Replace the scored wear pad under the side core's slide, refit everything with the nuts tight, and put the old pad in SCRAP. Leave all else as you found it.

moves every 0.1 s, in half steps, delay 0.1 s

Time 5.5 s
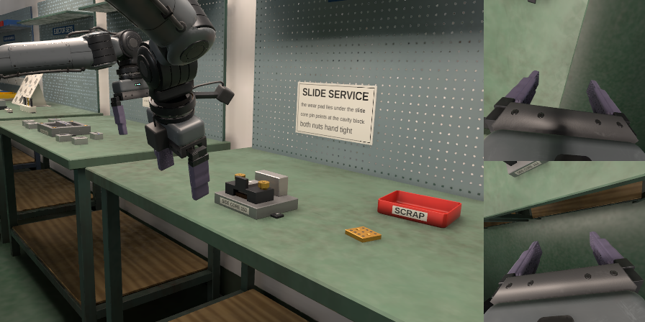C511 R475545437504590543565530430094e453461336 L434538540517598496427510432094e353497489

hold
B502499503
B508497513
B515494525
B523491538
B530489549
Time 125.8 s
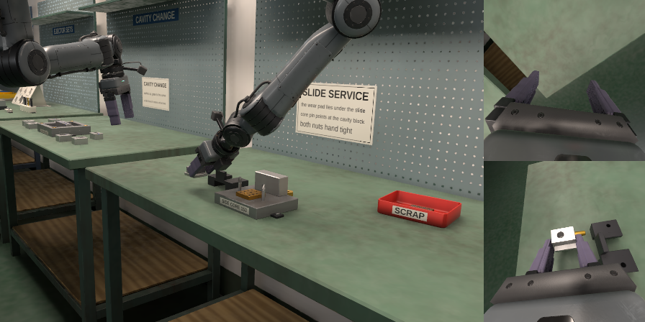C511 R475563542450562560577500564044e559462484 L409538590516598508486510401094e378497499

R576466433
R577476431
R579482433e528448463
R577492431
R575500434
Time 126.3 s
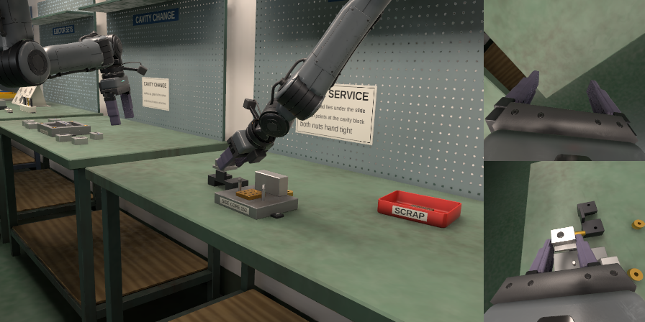C511 R496556523450562560577500564044e568446472 L409538590515598508486510401094e378497499

R563512443
R547522458
R525530479
R507532495
R499528502
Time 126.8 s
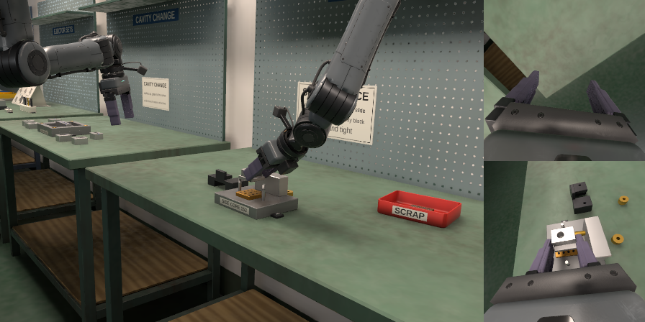C511 R508561512449562560577500564044e568447469 L409538590515598508486510401094e378497499

R500520500
R501510498
hold
hold
hold
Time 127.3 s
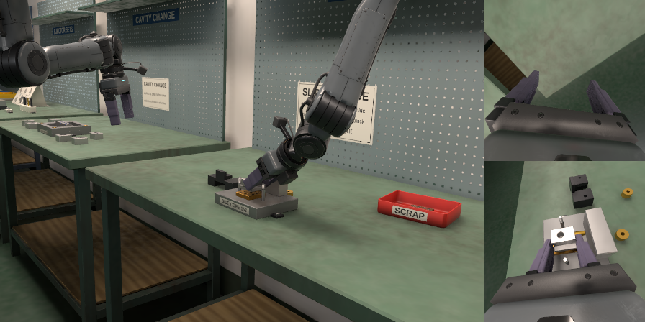C511 R508565512450562560577500564044e566450469 L409538590515598508486510401094e378497499

R501504498500502500500
R500508497
R500510497
R502510501
R502508501
R500504500
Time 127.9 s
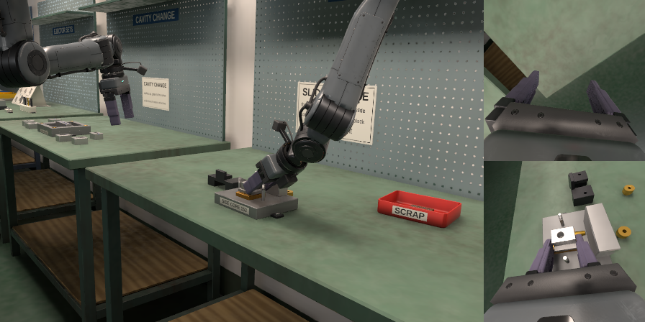C511 R508567512450562561577500564044e565452470 L409538590515598508486510401094e378497499

hold
hold
R500498500500500500500
hold
hold
hold
R500500500500500500510
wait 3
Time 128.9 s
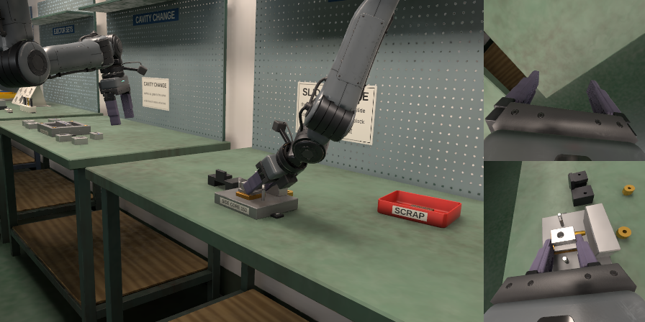C511 R508567512450562561577500564054e565452470 L409538590515598508486510401094e378497499

R500496500
R498488499
R501478498
R501468498
R498464506498500499470
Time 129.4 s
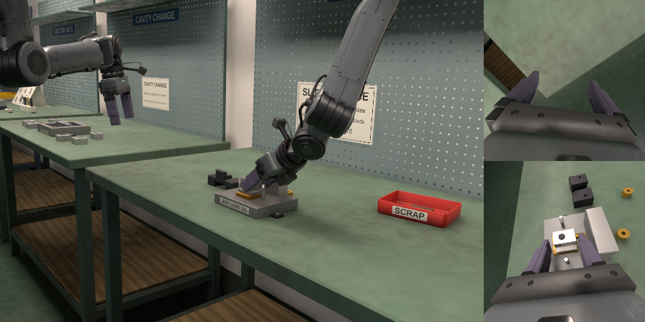C511 R508564512450562561577500564054e567448468 L409538590515598508486510401094e378497499

R488462524
R476464548
R462472575502500501500
R452482593
R447490599
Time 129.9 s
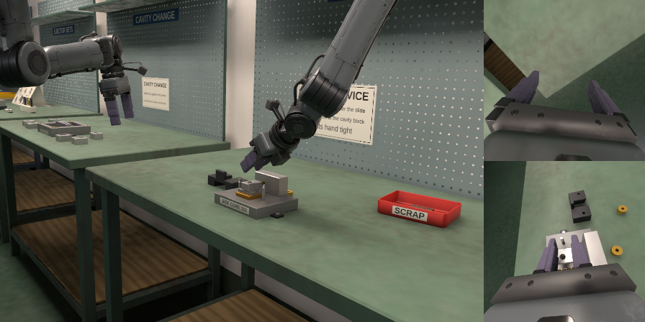C511 R502555524450562561577499563024e569445472 L409538590515598508486510401094e378497499

R447498599
R448506597
R452512593502498501500e475540559
R460520581
R470524561
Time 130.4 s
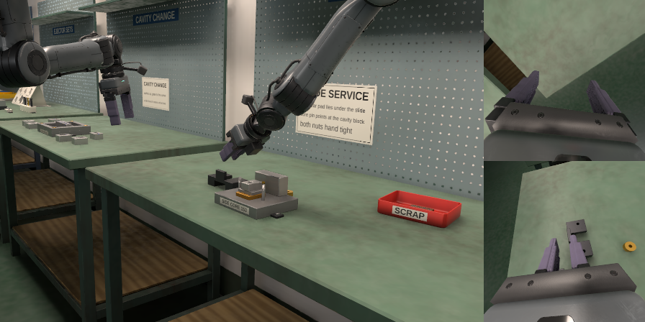C511 R488556551449561561577500564024e563455486 L409538590515598508486510401094e378497499

R482526532
R493520515
R499510504
hold
hold
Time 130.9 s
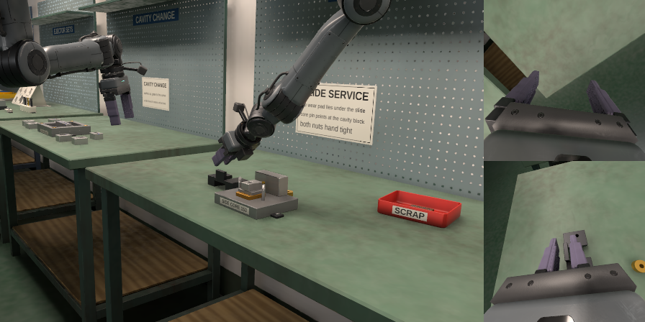C511 R485561558449561561577500564024e560459490 L409538590515598508486510401094e378497499

hold
R498510499
R497522500
R497524500
R499522502500502500500
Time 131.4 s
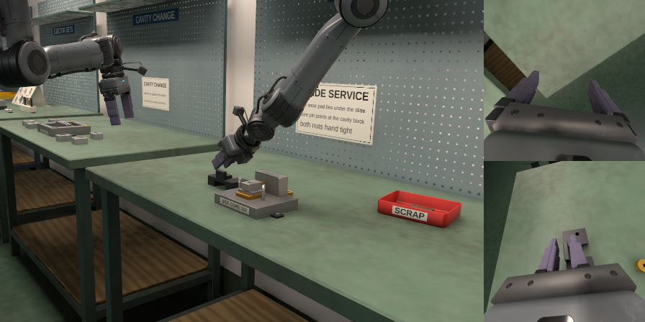C511 R484565558449561561577500564024e558462490 L409538590515598508486510401094e378497499

R500520500
R501516498
R500508500
hold
hold
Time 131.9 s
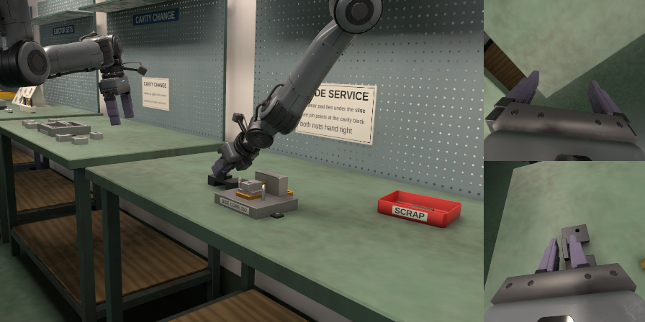C511 R484568558450561561577500564024e556464491 L409538590515598508486510401094e378497499

R501500498500500500476
hold
hold
hold
hold
hold
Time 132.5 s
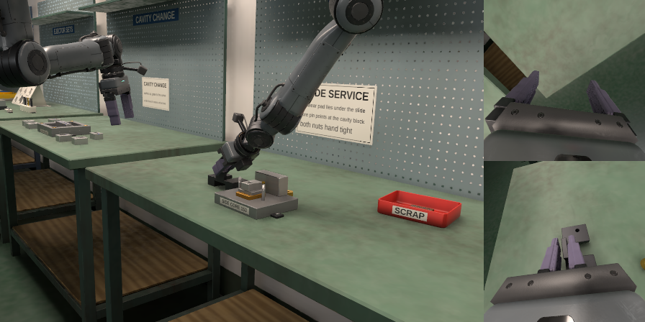C511 R484568558450561561577500564010e556464491 L409538590515598508486510401094e378497499

hold
hold
R500484500
R501466498
R505432491
R510408475
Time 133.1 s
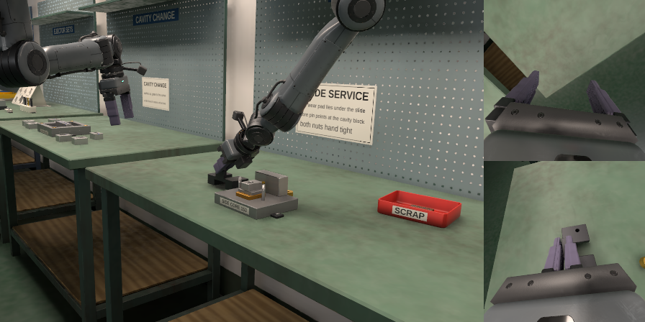C511 R484564557450562560577500564010e560459489 L409538590515598508486510401094e378497499

R520410444
R526426418
R530446400
R531462396
R534480393
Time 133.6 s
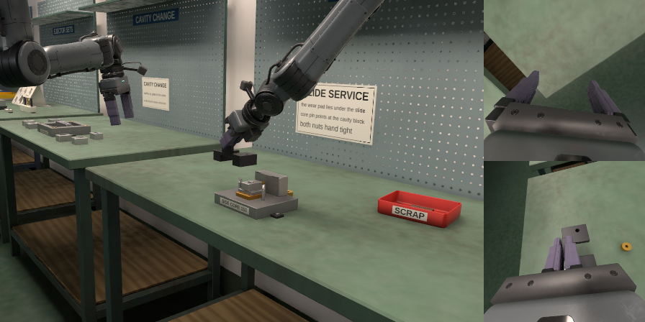C511 R491544537450562561577500563010e570442472 L409538590516598508486510401094e378497499

R532494395
R529510408
R523520428e498502490
R513524459
R506522484
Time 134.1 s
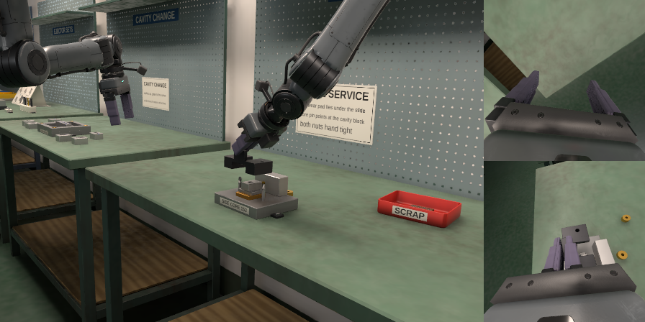C511 R498546512450561561577500564010e571439466 L409538590515598508486510401094e378497499

R503514497
hold
R503496500
hold
hold
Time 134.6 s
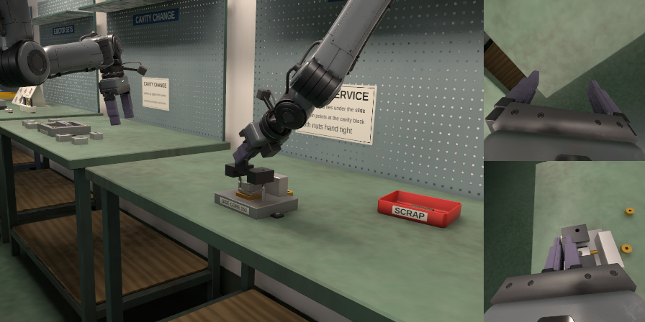C511 R499549511450562561577500564010e570441466 L409538590515598508486510401094e378497499

hold
R503498500503500500500
R503502500504498498500
R503506497
R501508498
R503508500
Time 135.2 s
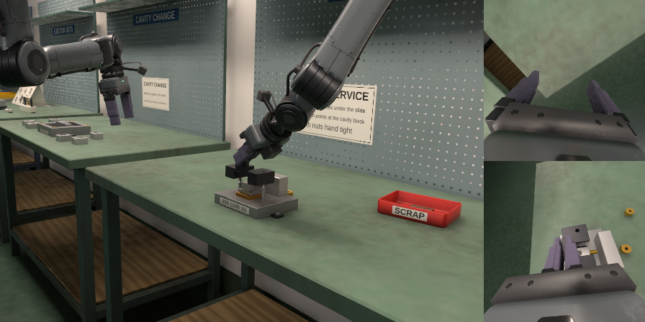C511 R499551511450561561577499564010e569442467 L409538590515598508486510401094e378497499

R502506501
R502506501
R503506500
R503506500
R501506498
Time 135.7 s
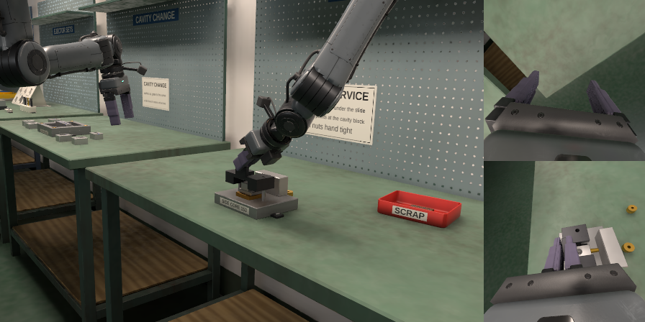C511 R499554511450561561577499564010e569445468 L409538590515598508486510401094e378497499

R500508500
R503508500
R503506500
R503506500
R503508500
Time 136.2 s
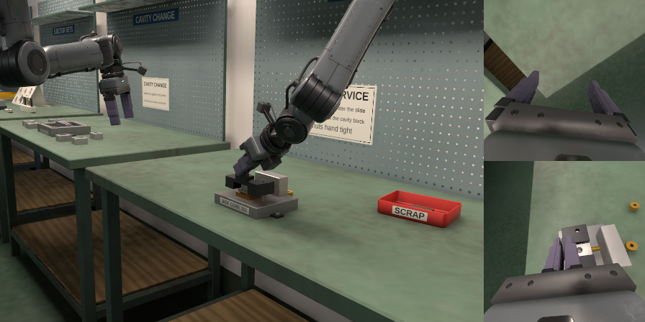C511 R499557511449561561577499564010e567447468 L409538590515598508486510401094e378497499

R503508500
R503506500
R502506501
R502506501
R502506501
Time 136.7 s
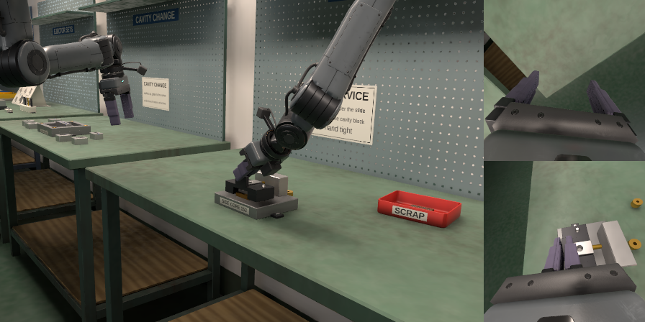C511 R499560511449561561577499564010e566450469 L409538590515598508486510401094e378497499

R503506500
hold
hold
R503496500
hold
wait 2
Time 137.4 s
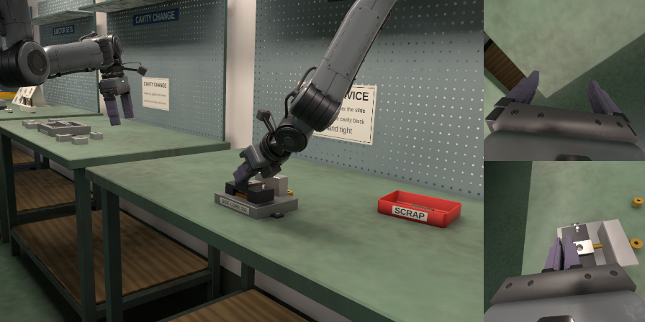C511 R499561511449561561577499564010e566450469 L409538590515598508486510401094e378497499

hold
hold
R502500501500500500511
hold
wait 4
R498494499
